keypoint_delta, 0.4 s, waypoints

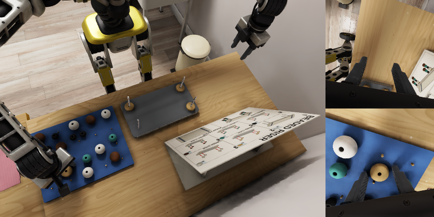R -260 724 66, 0 100 0, -58 0 -81, 51. L 362 565 508, 0 100 0, 46 0 -89, 53. Base. Camera 740, 10 91 40, 99 -11 0

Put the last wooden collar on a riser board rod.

R500503500490499485512499516 L500500500 B500500500
